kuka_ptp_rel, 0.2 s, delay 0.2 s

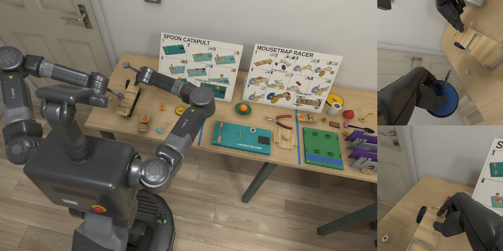R joints 101 21 -102 88 61 -44 94, 601 56 98, 0 50 -86, 100 0 0, 6, tips 14 32 125, 15 61 126, 7 43 75, -10 40 66, -22 39 59. L joints 123 32 -110 124 66 -104 77, 449 195 162, -2 58 -81, -100 -4 -1, 3, tips 15 -35 124, 16 -61 125, 6 -45 63, -10 -42 56, -22 -42 51. Torso joints 216. Base. Camera -227 -367 1023, 55 9 -83, 20 -98 2

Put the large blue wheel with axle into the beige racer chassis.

R: PTP_REL {A1 0.08, A2 0.02, A3 0.04, A4 0.03, A5 0.06, A6 -0.06, A7 -0.03}
R: GRIP(5.3)
L: PTP_REL {A1 0.84, A2 -1.59, A3 -1.94, A4 0.63, A5 0.27, A6 0.58, A7 1.05}
L: GRIP(0.0)
